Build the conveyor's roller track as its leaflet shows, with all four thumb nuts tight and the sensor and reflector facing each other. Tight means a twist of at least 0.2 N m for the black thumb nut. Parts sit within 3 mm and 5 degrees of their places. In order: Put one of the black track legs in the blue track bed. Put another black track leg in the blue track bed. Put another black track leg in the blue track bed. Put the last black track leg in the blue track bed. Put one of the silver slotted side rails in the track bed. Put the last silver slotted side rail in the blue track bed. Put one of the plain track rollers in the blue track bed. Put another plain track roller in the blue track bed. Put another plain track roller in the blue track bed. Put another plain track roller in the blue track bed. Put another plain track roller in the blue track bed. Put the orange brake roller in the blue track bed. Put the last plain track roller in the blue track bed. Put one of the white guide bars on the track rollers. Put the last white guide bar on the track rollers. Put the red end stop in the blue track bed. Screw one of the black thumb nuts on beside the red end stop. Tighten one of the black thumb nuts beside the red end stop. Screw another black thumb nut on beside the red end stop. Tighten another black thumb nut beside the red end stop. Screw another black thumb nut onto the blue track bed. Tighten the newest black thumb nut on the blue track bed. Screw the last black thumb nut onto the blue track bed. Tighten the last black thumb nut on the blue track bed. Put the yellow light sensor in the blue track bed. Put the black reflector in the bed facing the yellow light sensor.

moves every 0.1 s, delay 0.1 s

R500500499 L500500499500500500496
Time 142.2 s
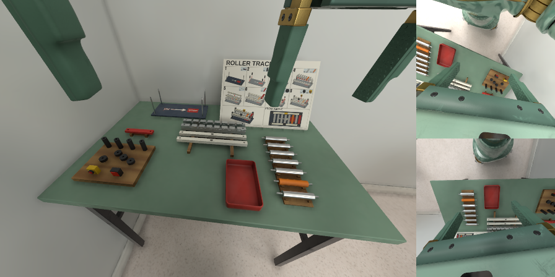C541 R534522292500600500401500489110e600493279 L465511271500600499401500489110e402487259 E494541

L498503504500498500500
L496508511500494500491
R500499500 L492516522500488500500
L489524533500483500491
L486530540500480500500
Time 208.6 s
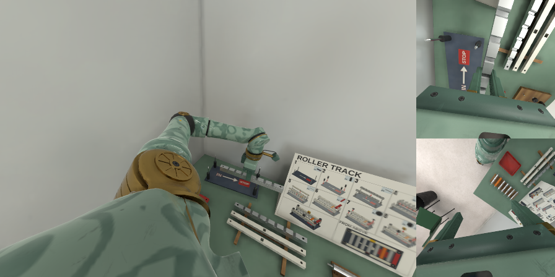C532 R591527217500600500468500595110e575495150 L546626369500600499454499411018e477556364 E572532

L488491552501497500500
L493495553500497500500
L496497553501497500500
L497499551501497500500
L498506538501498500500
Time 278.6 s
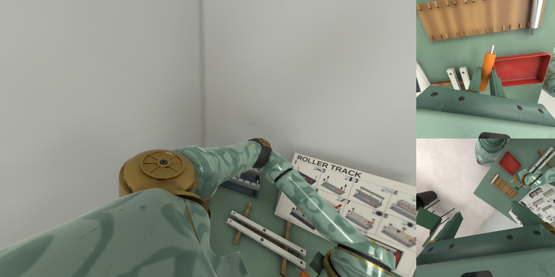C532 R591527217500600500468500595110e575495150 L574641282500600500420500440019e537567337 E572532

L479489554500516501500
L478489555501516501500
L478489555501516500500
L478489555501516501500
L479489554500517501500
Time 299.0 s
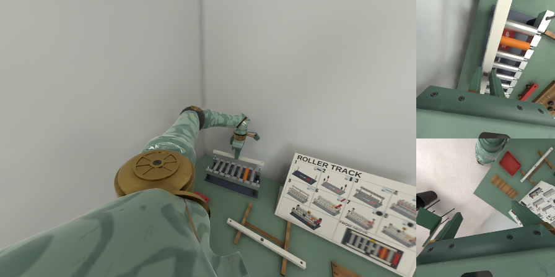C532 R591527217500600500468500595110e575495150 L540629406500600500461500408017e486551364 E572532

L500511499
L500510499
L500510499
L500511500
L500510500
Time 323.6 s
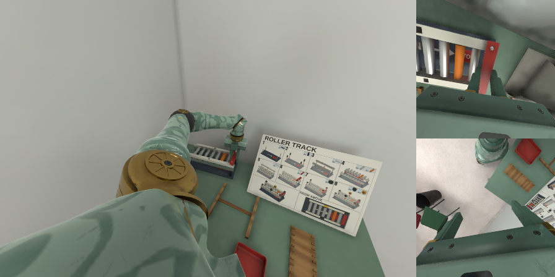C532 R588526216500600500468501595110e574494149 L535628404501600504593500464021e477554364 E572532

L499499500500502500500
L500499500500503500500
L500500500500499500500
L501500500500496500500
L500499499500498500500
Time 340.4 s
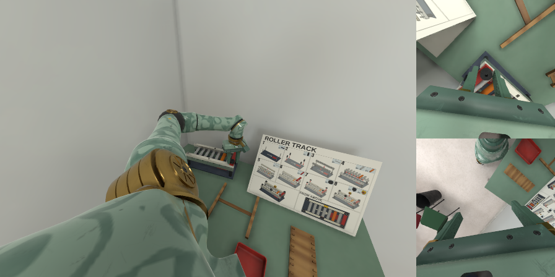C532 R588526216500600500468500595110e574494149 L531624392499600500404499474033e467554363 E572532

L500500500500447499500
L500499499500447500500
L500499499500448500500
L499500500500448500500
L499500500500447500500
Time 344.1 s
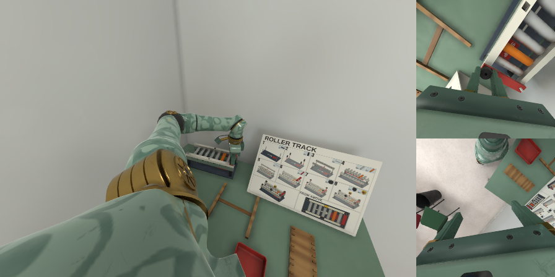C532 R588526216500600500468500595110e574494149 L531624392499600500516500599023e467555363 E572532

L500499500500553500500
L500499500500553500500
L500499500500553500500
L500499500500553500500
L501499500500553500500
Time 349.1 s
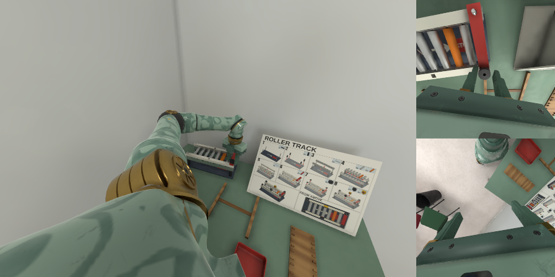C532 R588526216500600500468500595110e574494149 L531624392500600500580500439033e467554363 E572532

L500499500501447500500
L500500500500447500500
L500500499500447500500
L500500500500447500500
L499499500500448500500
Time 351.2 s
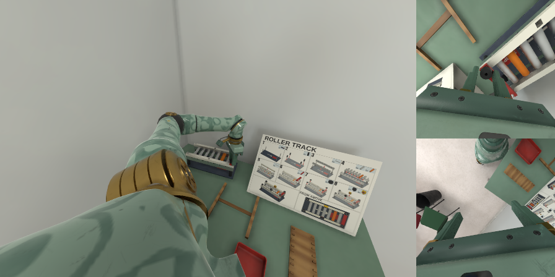C532 R588526216500600500468500595110e574494149 L531624392499600500479499598023e467556362 E572532

hold
L500500499500503500500
L500500499500522500500
L500500499500542500500
L500500499500551500500
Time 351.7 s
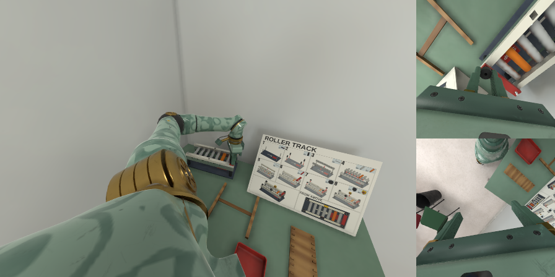C532 R588526216500600500468500595110e574494149 L531624392499600500500500600023e467556362 E572532

L500499499500552500500
L500499499500553500500
L500499500500553500500
L500499500500553500500
L500499500500553500500
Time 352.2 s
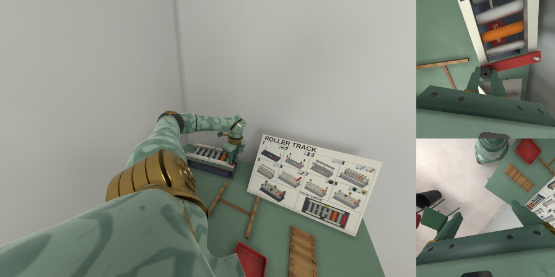C532 R588526216500600500468500595110e574494149 L531624392500600500583500556023e467555362 E572532

L501499500500553500500
L501499500500553500500
L501499500500553500500
L501499500500553500500
L502499500500553500500
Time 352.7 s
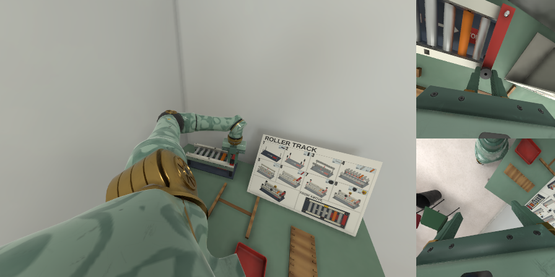C532 R588526216500600500468501595110e574494149 L531624391500600500592500462023e467554363 E572532

L502499500500552500500
L502499500500553500500
L502499500500553500500
L502499500500553500500
L503499499500553500500
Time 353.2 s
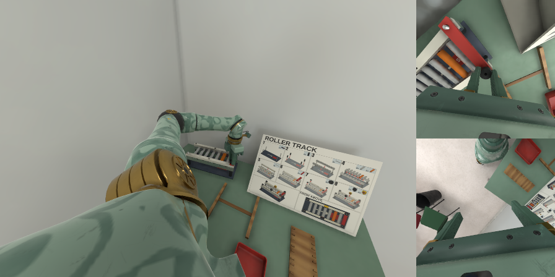C532 R588526216500600500468501595110e574494149 L531624392499600500520500402023e467554363 E572532

L503499499500553500500
L503499499500553499500
L503499499500553499500
L503499498500553500500
L503499498499553500500
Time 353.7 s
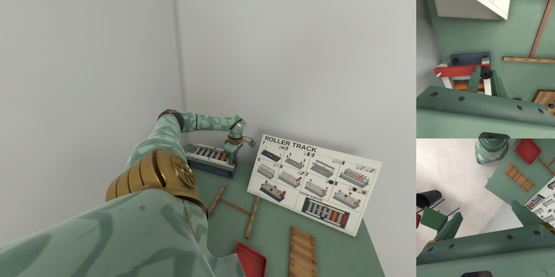C532 R588526216500600500468501595110e574494149 L531624392499600501430500429023e467554363 E572532

L503499498499553500500
L502499498499553500500
L502499498499553500500
L502499498499553500500
L502498498499549500500
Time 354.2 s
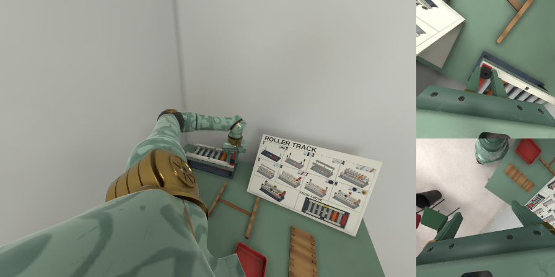C532 R588526216500600500468501595110e574494149 L531624392499600501402499519023e467553363 E572532

L502498498499531500500
hold
L501498498500502500500
hold
hold
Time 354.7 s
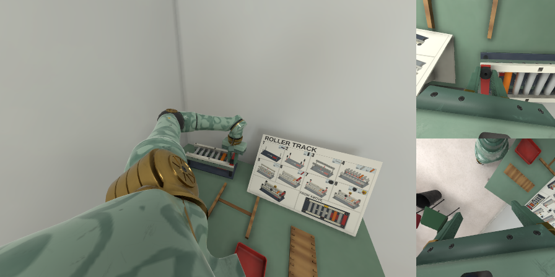C532 R588526216500600499468501595110e574494149 L531624392500600501416499554023e467553362 E572532

L501498498500499500510
hold
hold
L500500500
L500500500500496500500
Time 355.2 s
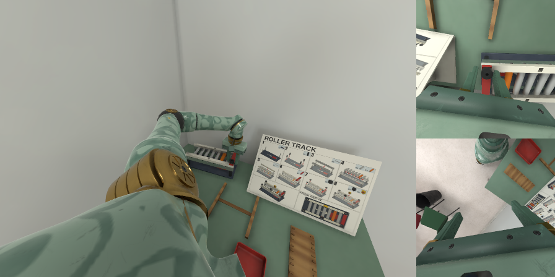C532 R588526216500600500468500595110e574494149 L531624392500600501416499554033e467553363 E572532

L500500500500478500500
L499500500500459500500
L499500500500449500500
L499499500500447500500
L500499499500447499500
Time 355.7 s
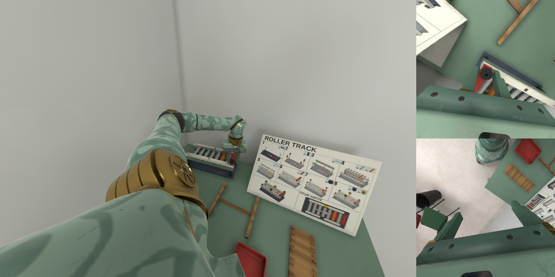C532 R588526216500600500468500595110e574494149 L531624392499600500400499496033e467554363 E572532

L500499499500447499500
L499500500500447500500
L500500500500447500500
L500500500500448500500
L499499500500448500500
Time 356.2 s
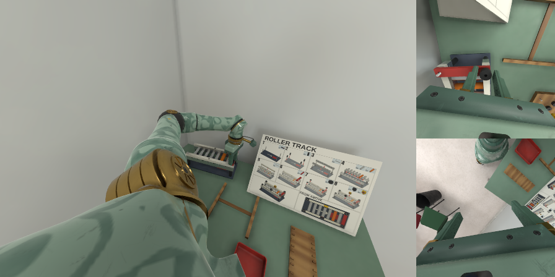C532 R588526216500600500468500595110e574494149 L531624392499600500448500415033e467554363 E572532

L499499500500447500500
L500499500501447500500
L500500500501447500500
L500500500500447500500
L500499499500447499500
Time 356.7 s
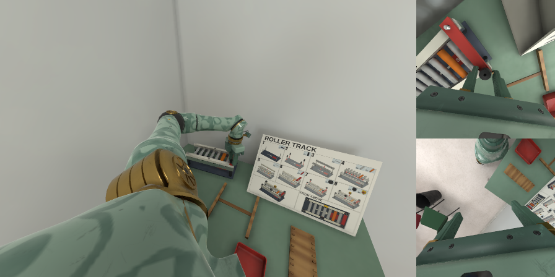C532 R588526216500600500468500595110e574494149 L531624392499600500542501409033e467555363 E572532

L500499499500448500500
L499500500500448500500
L500500500500447500500
L500500500500447500500
L499499500500451500500
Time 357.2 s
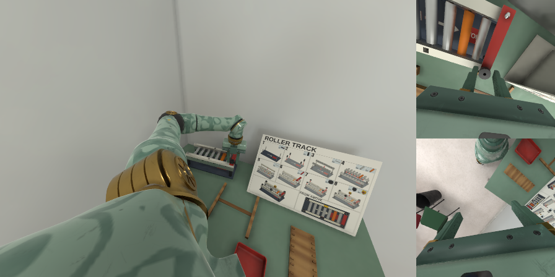C532 R588526216500600500468500595110e574494149 L531624392500600500599500484033e467555362 E572532

L499499499500469500500
L500499499500488500500
hold
L500500500
L499500500500501500467
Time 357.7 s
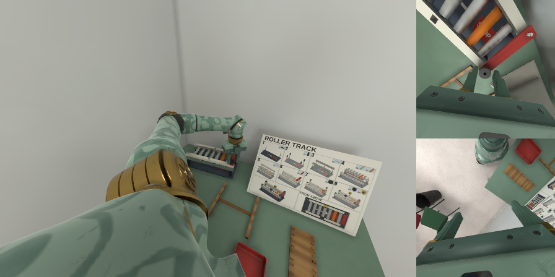C532 R588526216500600500468500595110e574494149 L531624392500600500598500522033e467555362 E572532

hold
hold
hold
L501499500501504500500
L501499500500521500500
L501499500500541500500
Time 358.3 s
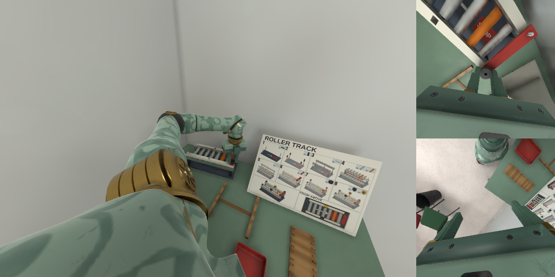C532 R588526216500600500468500595110e574494149 L531624392499600500598501520023e467555362 E572532

L501499500500551500500
L501499500500553500500
L502499500500553500500
L502499500500553500500
L502499500500553500500
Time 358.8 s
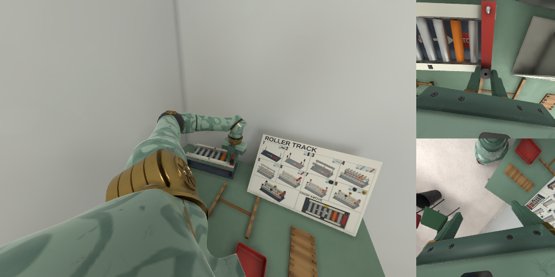C532 R588526216500600500468501595110e574494149 L531624392499600500579501438023e467555363 E572532

L502499500500553499500
L502499500500553499500
L502499499500553500500
L503499499500553500500
L503499499499553500500
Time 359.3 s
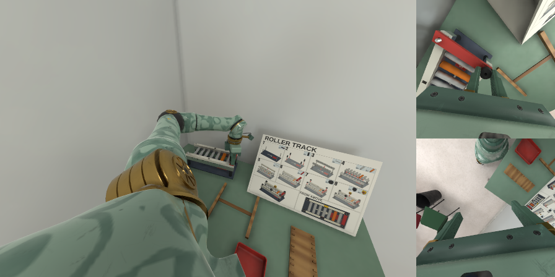C532 R588526216500600500468501595110e574494149 L531624392499600501494501400023e467554363 E572532

L503499499499553500500
L502499499499554499500
L502499498499554499500
L502499498500554500500
L502499498500554500500
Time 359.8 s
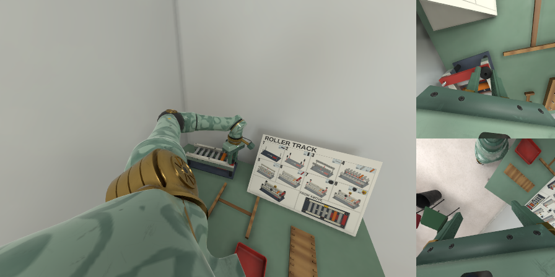C532 R588526216500600500468501595110e574494149 L531624392499600500415500448023e467554363 E572532

L502499498499551500500
L502499500500533500500
hold
L502499500500503499500
hold
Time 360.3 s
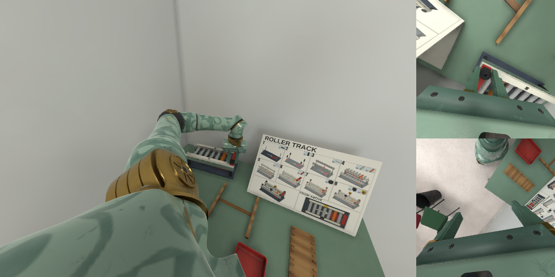C532 R588526216500600500468500595110e574494149 L531624392499600501401499511025e467554363 E572532

hold
L502499500500515499500
L502499500500528500500
L502499500500522500500
hold
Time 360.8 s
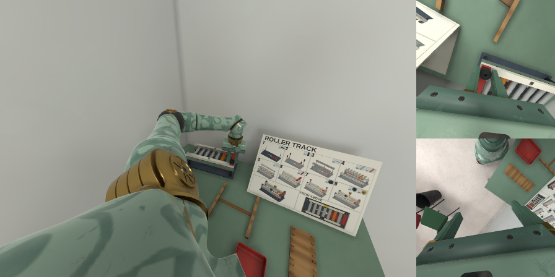C532 R588526216500600500468501595110e574494149 L531624392499600500405499531025e467554363 E572532

hold
hold
L502499500500500499510
hold
hold
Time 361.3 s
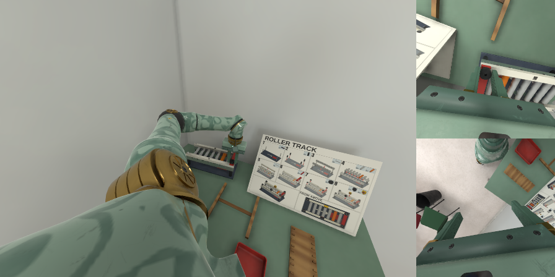C532 R588526216500600500468500595110e574494149 L531624392499600500407499537034e467554363 E572532

hold
L499499499500489500500
L499499499500468500500
L500500500500453500500
L500500500500447500500
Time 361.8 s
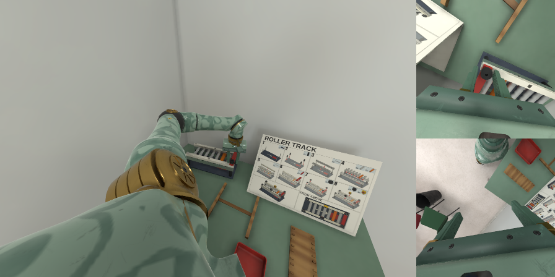C532 R588526216500600500468500595110e574494149 L531624392499600500400499508033e467554363 E572532

L499500500500458500500
L499499500500480500500
L500499500
hold
hold
L500500500501500500467
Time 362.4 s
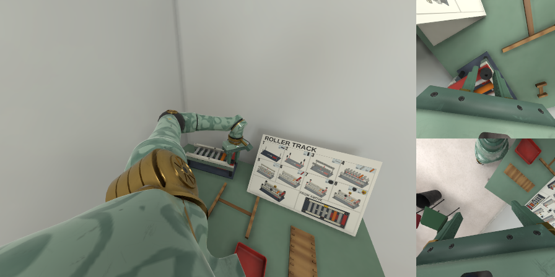C532 R588526216500600500468500595110e574494149 L531624392499600500408499461033e467554363 E572532

hold
L501499500500500499500
hold
L501499500500508500500
L501499500500522500500
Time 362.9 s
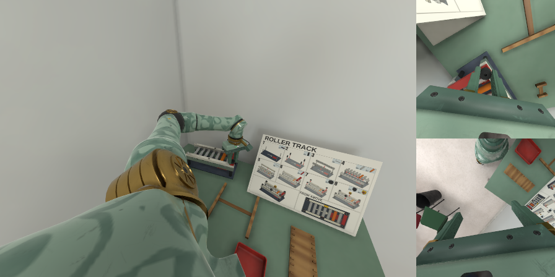C532 R588526216500600500468500595110e574494149 L531624391499600500408499461023e467554363 E572532

L501499501500525500500
L501499501500515499500
hold
hold
L501499501501501500511
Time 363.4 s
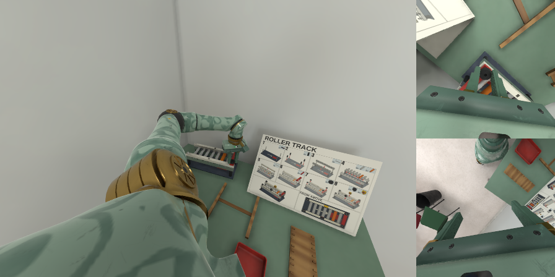C532 R588526216500600500468500595110e574494149 L531624391499600500401499485025e467554363 E572532

hold
L501500500
hold
hold
hold
hold
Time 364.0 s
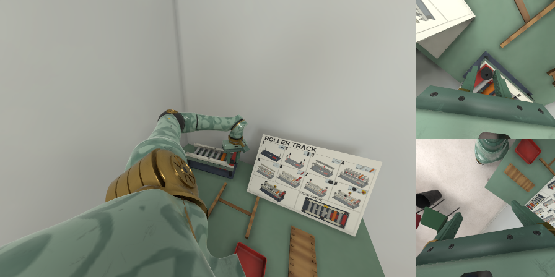C532 R588526216500600500468500595110e574494149 L531624392499600501401499486036e467554363 E572532

hold
L499499500
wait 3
L499489500
L496480498
L482481489500497499500
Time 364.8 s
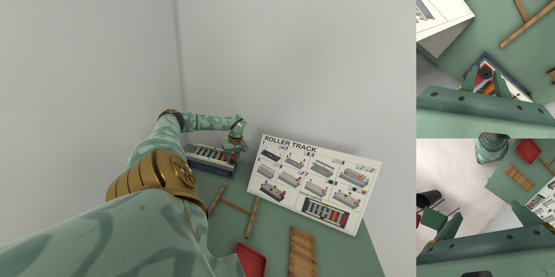C532 R588526216500600500468501595110e574494149 L531623392499600501401499486036e467553363 E572532

L466489478499493500500
L456499472499490500500e466454488
L452508469500489500500
L450511469499489500500
L449512468499489500500
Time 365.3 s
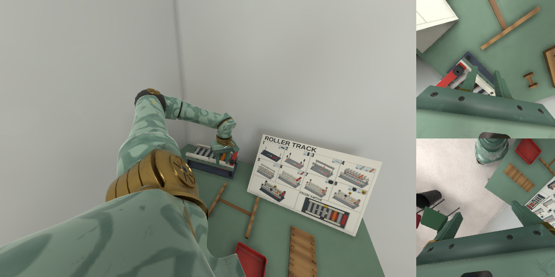C532 R588526216500600500468500595110e574494149 L514619381500600501404500473036e453534358 E572532

L450512468499489500500
L450511468499489500500e477477479
L450511469499489500500e477481479
L450512469499489500500e480483479
L450511469500489500500e482484479
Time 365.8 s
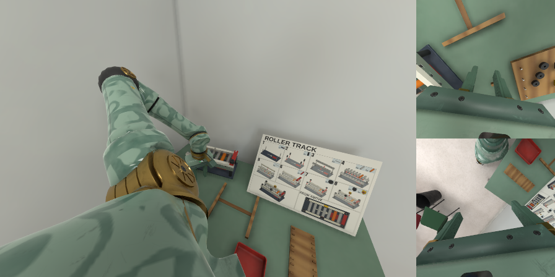C532 R588526216500600500468500595110e574494149 L487625364500600500411500454036e440519347 E572532

L451511469500489500500e483487480
L451511469499489500500e483491480
L451512469499489501500e481495479
L452512470500490501500e479499477
L455513473500490500500e478503477
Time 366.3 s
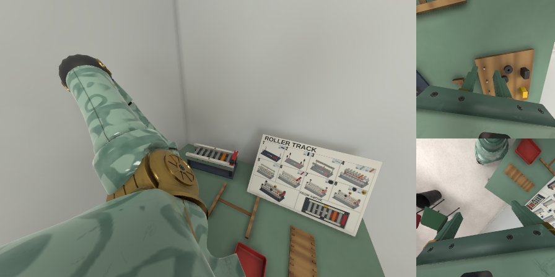C532 R588526216500600500468500595110e574494149 L461632347500600500423500437036e430513336 E572532

L471517482
L487519492499497501500
L497513498
L500505500500500501500
hold
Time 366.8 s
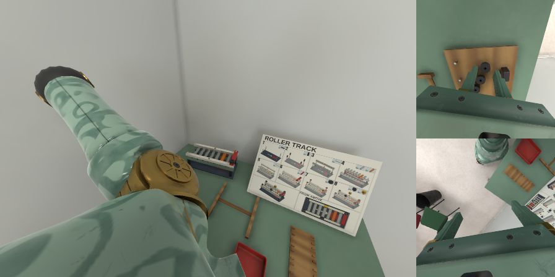C532 R588526216500600500468500595110e574494149 L448640339500600500429500429036e423518330 E572532

hold
L500506500500502500500
L500512501500505500500
L500515501500506500500
L500514500500505500500
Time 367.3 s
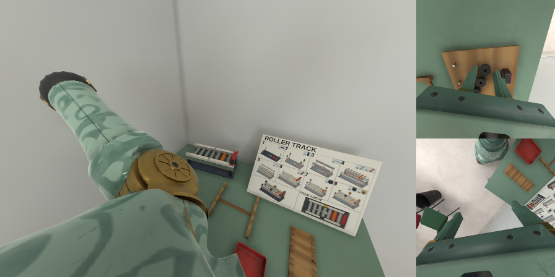C532 R588526216500600500468500595110e574494149 L448643339500600500427500432036e422521332 E572532

L500508500
L501502499500501500500
hold
L500500500
hold
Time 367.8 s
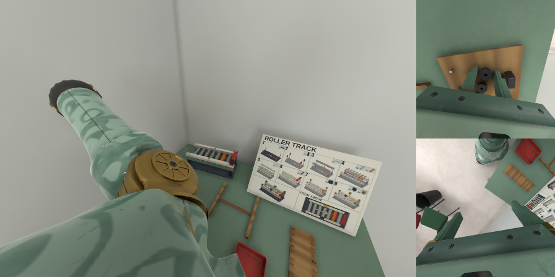C532 R588526216500600500468500595110e574494149 L448647339500600500424500435036e422525334 E572532

L499500500500500500464
hold
hold
L500499500
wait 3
L500490500
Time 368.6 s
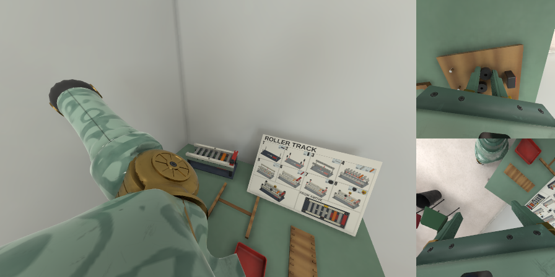C532 R588526216500600500468500595110e574494149 L448647339500600500424500435024e422525334 E572532

L501479501500498500500
L505471508500488500500
L510469518500476500500
L514474527500467500500e504484495
L516481532500461499500e499497497
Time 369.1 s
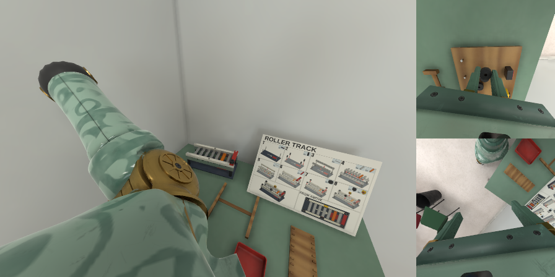C532 R588526216500600500468500595110e574494149 L450636343499600500436500423024e425515332 E572532

L517485534500458499500e497505499
L518485534500457500500e498508502
L518485533500458500500e500508505
L518485533501458500500e502508508
L517485533501458500500e504508510
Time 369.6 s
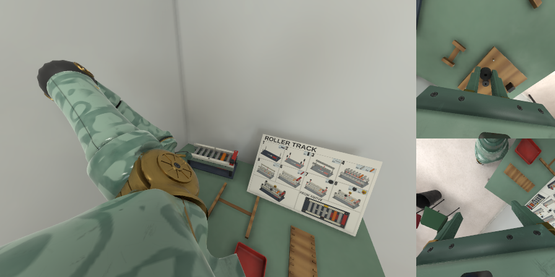C532 R588526216500600500468500595110e574494149 L459627360500600499507499400024e425516332 E572532

L517485534501458500500e506508512
L517485533500458500500e508508513
L518486533500458500500e510508514
L519487532501458500500e511509515
L520487530501458500500
